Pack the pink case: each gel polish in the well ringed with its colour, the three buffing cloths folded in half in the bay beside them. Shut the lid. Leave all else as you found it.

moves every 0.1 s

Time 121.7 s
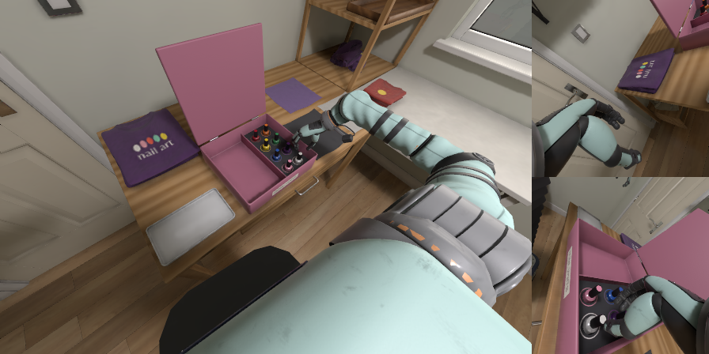C557 R539616359498600500401498511027t513520605i518559605m503559606e609571303 L369586269500600500527500404046t513491605i517431606m504432606e376545173 E468552

R497471488500496500500t500498500
R496476484499492500500t500496500i500504500m500504500
R495481481499488500500t500498500i500502500m500502500
R494484478500487499500t500494500i500506500m500506500
R494486476500487499500t500498500i500501500m500501500
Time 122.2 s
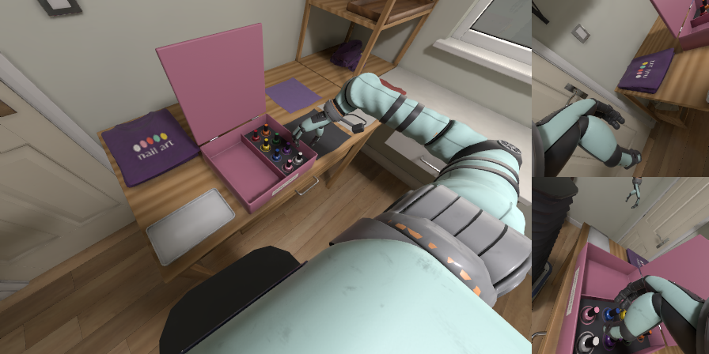C557 R536604350499600500400499494034t513516605i518563605m503563606e611563303 L369586269500600500527500404046t513491605i517431606m504432606e376545173 E468552

R495489477500489499500t500494500i500506500m500506500
R495490481500491500500t500498500i500501500m500501500e500499500
R497492485500493500500t500494500i500506500m500506500
R498495490500495500500
R499497495499497500500
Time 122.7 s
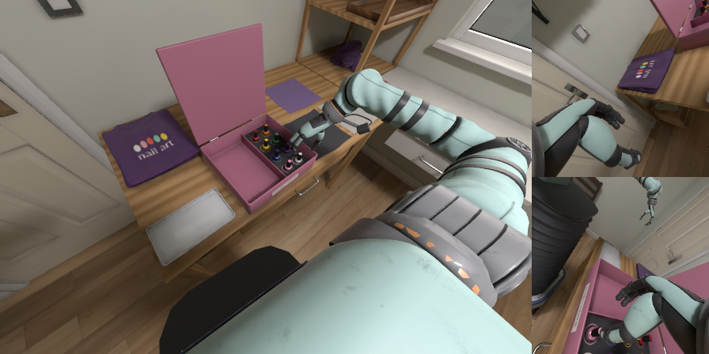C557 R534600341500600501402500478047t513510605i518569605m503569606e612561303 L369586269500600500527500404046t513491605i517431606m504432606e375545173 E468552

R500498498
R500498499500500500500
hold
R501499499
B501496501
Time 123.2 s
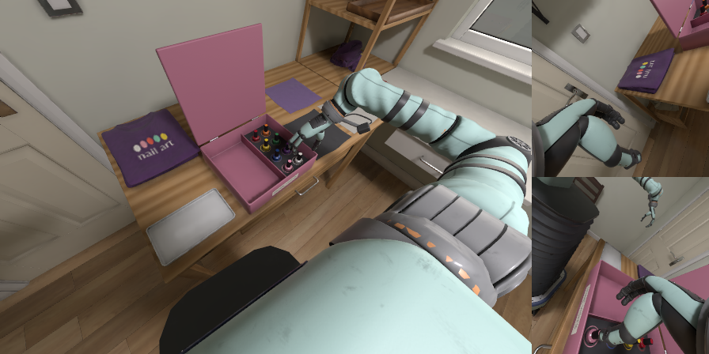C557 R534600341500600500403500477050t513508605i518571605m503571606e612561303 L369586269500600500527500404046t513491605i517431606m504432606e376545173 E468552

B502488502
B503480503
B504472503
B505465504
B507458506
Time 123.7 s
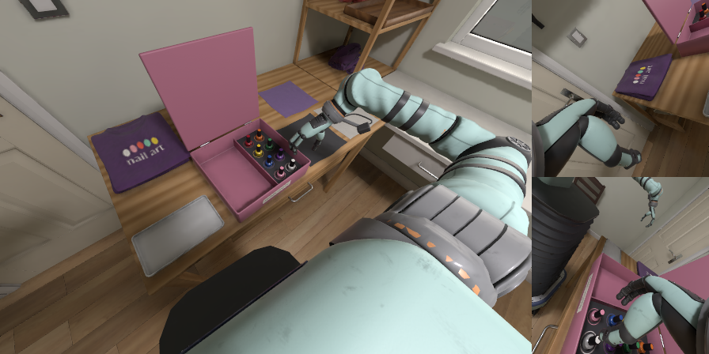C557 R534600341500600500403500477050t513508605i518571605m503571606e610561302 L370586270500600500527500404046t513491605i517431606m504432606e374545173 E468552

B508451507
B508446508
B509442508
B510438508
B511434509
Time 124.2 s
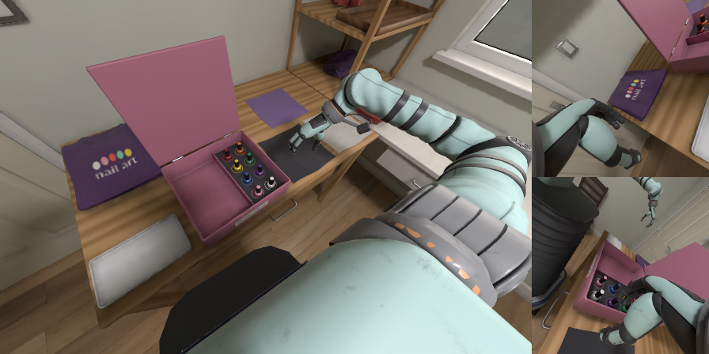C557 R534600341500600500403500477050t513508605i518571605m503571606e609561301 L370586269500600500527500404046t513491605i517431606m504432606e373545172 E468552

B511432510
B511432509
B511432509
B510433509
B510435509
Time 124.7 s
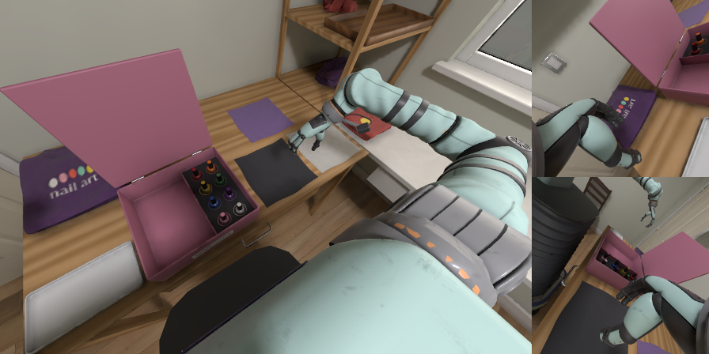C557 R533600341500600500403500477050t513508605i518571605m503571606e609561300 L369586269500600500527500404046t513491605i517431606m504432606e372545171 E468552

B510439509
B509443508
B508447507
B508453506
B507460506
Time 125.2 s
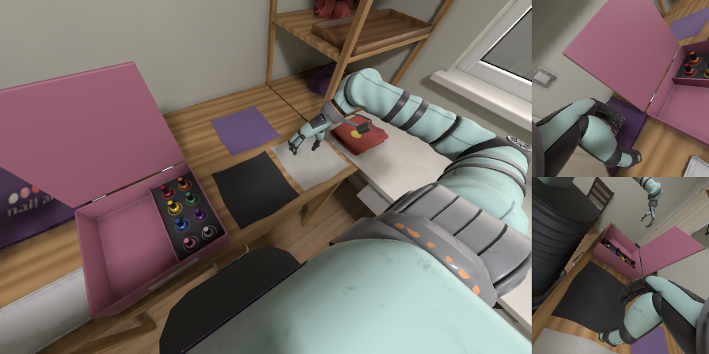C557 R533600341500600500403500477050t513508605i518571605m503571606e609561301 L369586269500600500527500404046t513491605i517431606m504432606e373545171 E468552

B505467505
B504474504
B503482502
B501490501
hold
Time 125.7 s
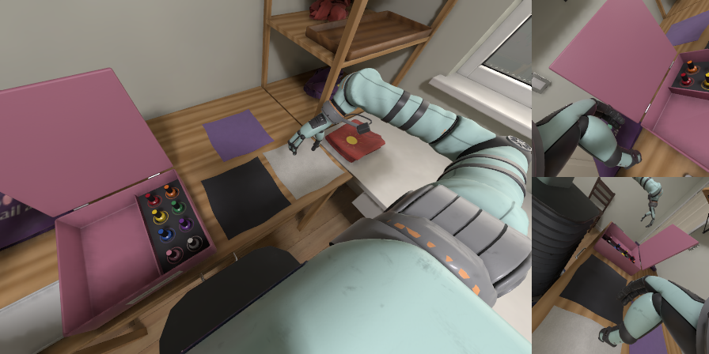C557 R533600340500600500403500477050t513508605i518571605m503571606e611561302 L369586269500600500527500404046t513491605i517431606m504432606e375545172 E468552

hold
hold
hold
hold
hold
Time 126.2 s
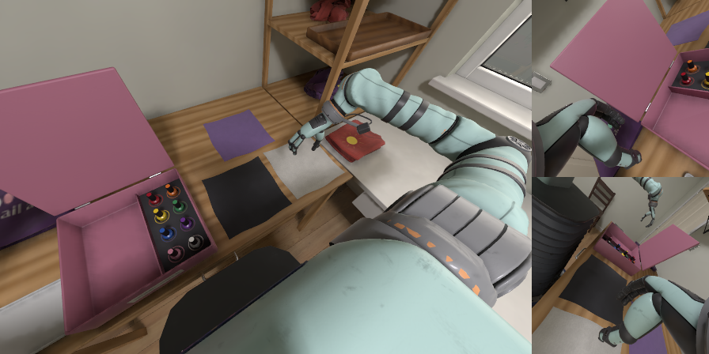C557 R534600341500600500403500477050t513508605i518571605m503571606e612561303 L369586269500600500527500404046t513491605i517431606m504432606e376545173 E468552

hold
hold
hold
E507500
E529500
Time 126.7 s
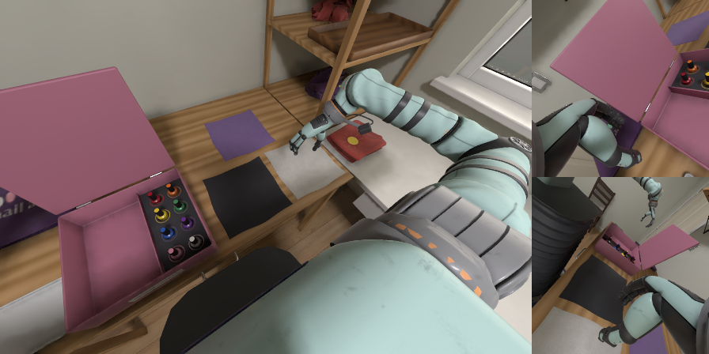C557 R535600340500600500402500479050t513508605i518571605m503571606e613561301 L370586271500600500526500403046t513491605i517431606m504432606e375545175 E469552

E560500
E586499
E595499
E583499
E553500
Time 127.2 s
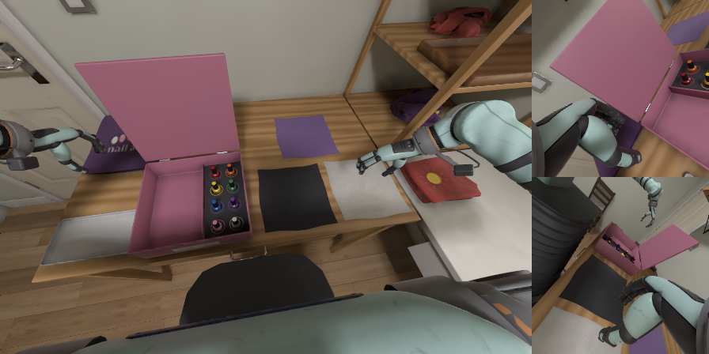C558 R577600315500600500402500521050t513508605i518571605m503571606e631561247 L398586320500600500484500401046t513491605i517431606m504432606e362545231 E494552

hold
hold
hold
hold
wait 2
R497500498 L507499500500502500500
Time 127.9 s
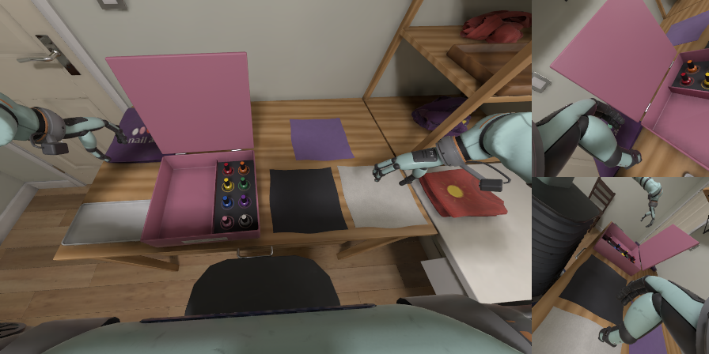C558 R581600310500600500404500527050t513508605i518571605m503571606e632561240 L403586326500600500478500402046t513491605i517431606m504432606e362545238 E497552

R494502497500499500500 L515500501500505500500
R490503496500498500500 L523502501500507500500
R487504495500497500500 L530502502500509500500
R484506494500496500500 L538503504500512500500
R481508493500496500500 L545504504500515499500
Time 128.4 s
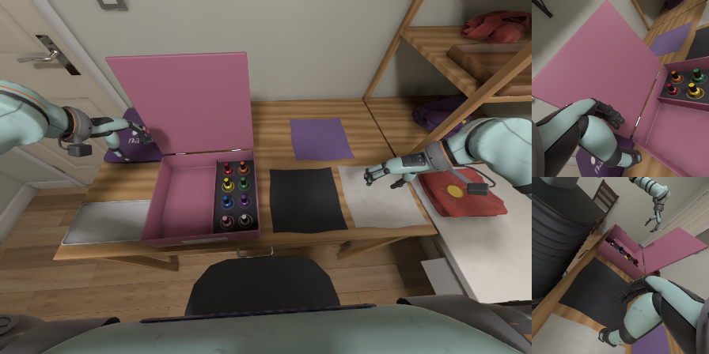C558 R575603308500600500403500522050t513508605i518571605m503571606e631562242 L417587327499600499463499407046t513491605i517431606m504432606e364552248 E497552

R480509493500496500500 L547504504500515499500
R480508493500496501500 L548504504501515500500m500499500
R480508492500496501500 L548504505501515499500e519525536
R480508492500496500500 L547504505500515499500e522523536
R480508493501496500500 L547504504500515500500e525519536
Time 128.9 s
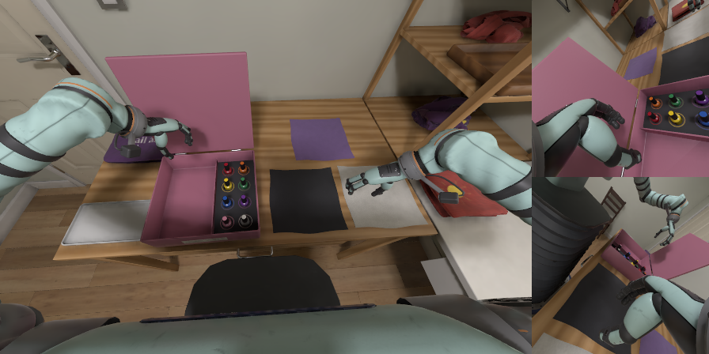C558 R564608305500600500401501515050t513508605i518571605m503571606e630567245 L444590330500600500438499421047t513491605i517431606m504431605e373564268 E497552

R480508493501496501500 L548504504500515500500t500501500i500499500e527517534
R480508492500496501500 L548504504500515499500e530515533
R480508493500495500500 L547504504501515499500e531514530
R480508493500495500500 L547504504501515499500e533512529
R480508493500494500500 L547503504500515499500m500499500e536510527
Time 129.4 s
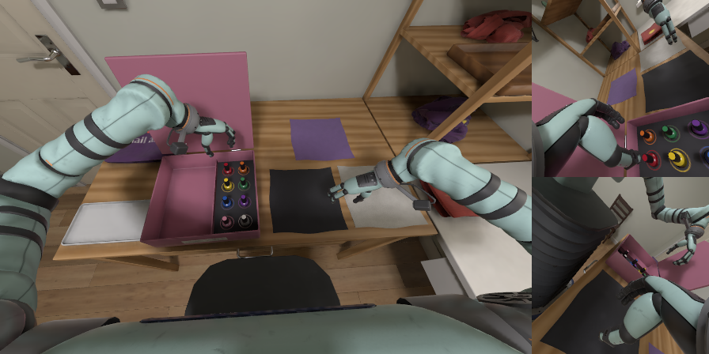C558 R553613301500600500400500506050t513508605i518571605m503571606e626574251 L470593333499600500418499443048t513491605i517431606m504431605e390572286 E497552

R480509493500493500500 L547504504500515499500
R481510493500493500500 L547504504500515499500
R482512494 L546504504501515499500
R483514495 L545504504501515499500i500499500
R484515495 L541504504500515499500
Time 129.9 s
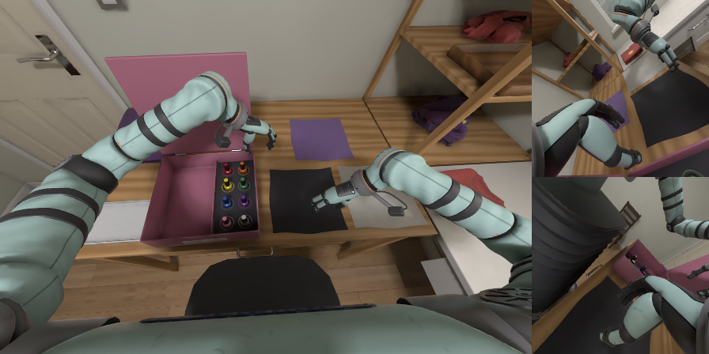C558 R542621299501600500400501497050t513508605i518571605m503571606e621583256 L497597335500600500405500469048t513491605i517430606m504430605e412574298 E497552

R486516496 L534503503500515499500
R487518497e488521498 L526503502501515499500e531504507
R488518497 L522505502501514499500t500501500
R491517498 L526510503501510500500
R493515499 L530516503501505500500
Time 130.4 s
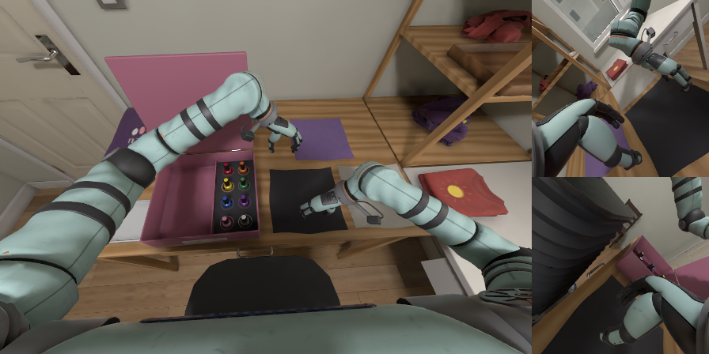C558 R536631298500600500400500497050t513508605i518571605m503571606e615592255 L514601337500600500400500495049t513492605i518430606m504430605e430575302 E497552

R495513499 L531525503
R496510499 L529532504
R497507499 L523538503
R497504499 L516542502
L511540501501500499500
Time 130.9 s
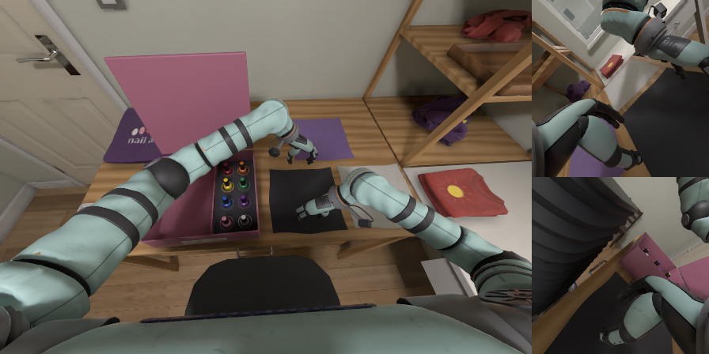C558 R534637298500600500400500497050t513508605i518571605m503571606e612596254 L528620339500600500400500497049t513492605i518430606m504430605e445582299 E497552

R499499499 L508535501
L506529501
L505523500
L504517500
L502511500
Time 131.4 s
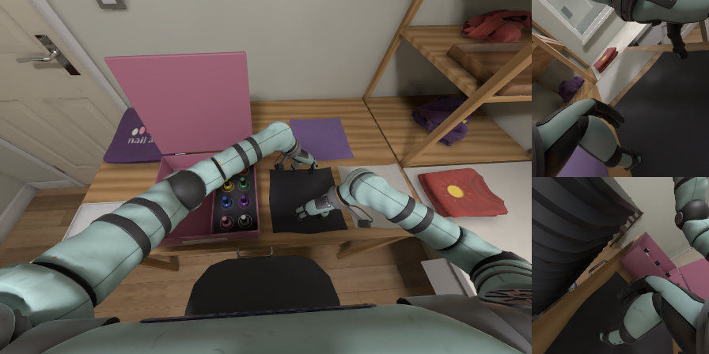C558 R534637298500600500400500497050t513508605i518571605m503571606e612596254 L532636340500600500400500497049t513492605i518430606m504430605e453586295 E497552

L501505499500500500500
hold
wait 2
R499499499
L498498499
R498499499 L497498500
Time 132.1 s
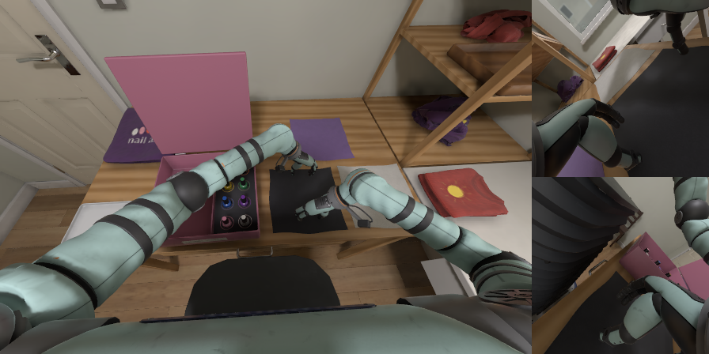C558 R534637298500600500400500497050t513508605i518571605m503571606e612596254 L533637340500600500400500497049t513492605i518430606m504430605e454586294 E497552

hold
hold
hold
R499504499 L500503498
R499509499 L501508498
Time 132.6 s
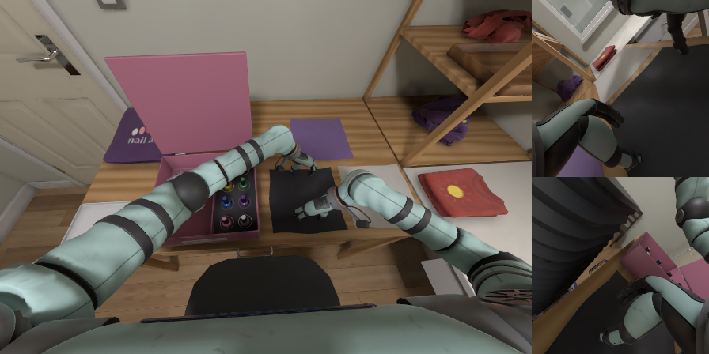C558 R534639298500600500400500497050t513508605i518571605m503571606e612597254 L533639340500600500400500497049t513492605i518430606m504430605e454586294 E497552

R500509499 L500509498e504497500
R500508499 L500508498e503496502
R499506499 L499505499e503497501
R499504499 L499503499e502498501
R499502499 L499502499e502497502
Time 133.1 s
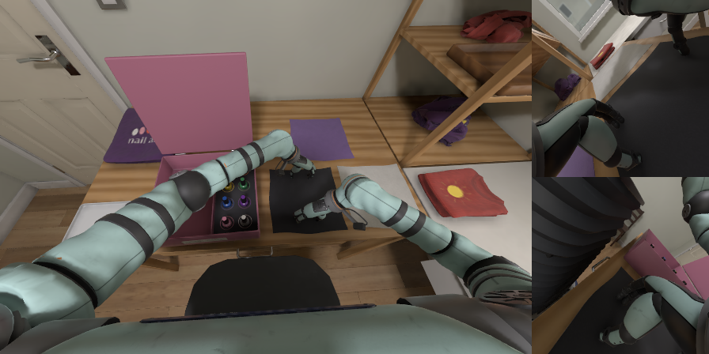C558 R534643298500600500400500497050t513508605i518571605m503571606e610599252 L533643340500600500400500497049t513492605i518430606m504430605e456585295 E497552

L499501499e501497502
R499500499 Lm500499500
hold
R500500499m500501500
hold
Rt500503500i500497500m500498500 Lt500498500i500502500m500502500
Rt500508500i499495500m500497500 L499500499t500492500i500505500m500503500
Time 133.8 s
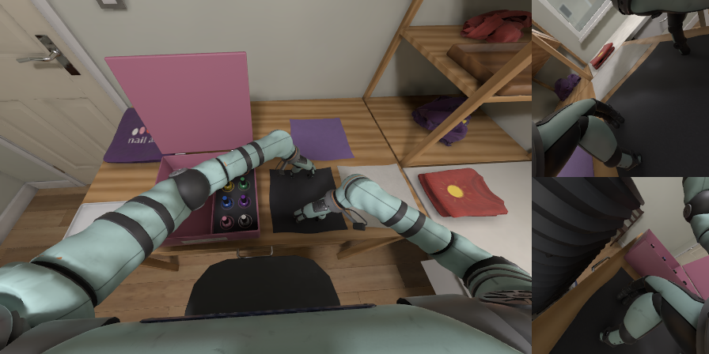C558 R534643298500600500400500497048t513509605i518570605m503570605e610599252 L533643340501600500400501497048t513492605i517430606m504430605e456585295 E497552

Rt501517498i499489499m500494499 Lt501483498i500511499m500506499
Rt502523496i499485498m500492499 Lt501476496i500515498m500508499
Ri500487498m500491499 Li500513498m500508499
R499500499t500508498i500493499 Lt500492499i500507499m500507500
R499500499t499500500m500495500 Lt500500501
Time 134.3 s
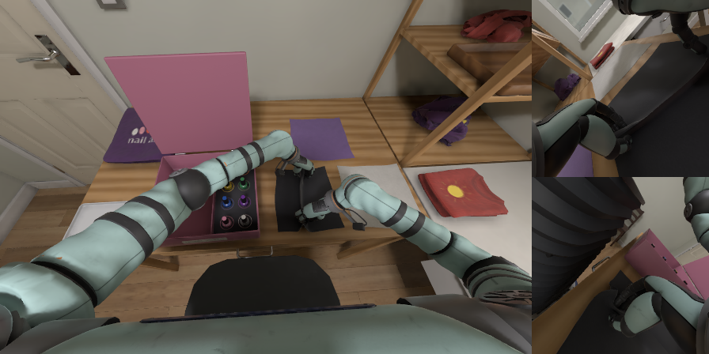C558 R534644298500600500400500497013t514531601i517554604m503559604e610599252 L533643340500600500400500497013t514469602i517446604m504441604e456585295 E497552

Rt499495502i500502501m500499501 L498500498t499505501i500499500m500501500
Rt499489502i500506501m500503501 Lt499510502i500494501m500497501
Rt499487502i500509501m500505501 Lt499513502i500491502m500495502
Rt500489501i500509501m500506501 Lt500512502i500491502m500494502
Rt500491501i501507501m500505501 Lt500511501i500493501m500495501
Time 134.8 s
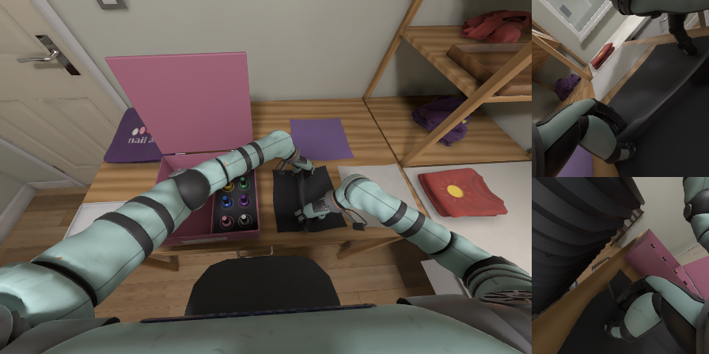C558 R534643298500600500400500497031t513518604i517561605m503562605e610599252 L533643340501600500400501497030t513481604i517439605m504439605e456585296 E497552

Rt500493501i501505501 Lt500509501i500494501m500495501
R500501500t500495501i501505501m500503501 Lt500507500i501495500
Rt500500501i500500501m500499501 Lt500500501i501500500m500501500
Rt500508499i500496500m500498500 Lt500492499i500504499
Rt501517496i499490498m500495499 Lt501484497i499510498m500504499
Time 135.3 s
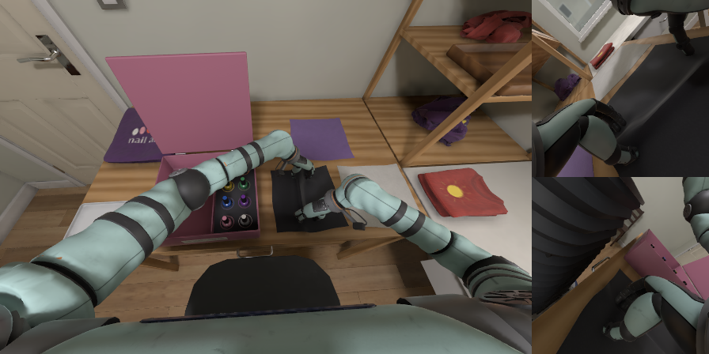C558 R534643298500600500400500497031t513518604i518561605m503562605e610599252 L533643340500600500400500497033t513484605i518439605m504438605e456585296 E497552

Rt502524494i499486497m500492498 Lt502476494i499514497m500507498
Rt501515496i500490498 Lt502480495
Rt499488503i501507502m500502502 Lt501492498i500505499m500504500
Rt499485504i501509502m500503502 L499499499t499501501i500501501
Rt499488503i501510502m500503502 Lt499505502i500499501m500501501
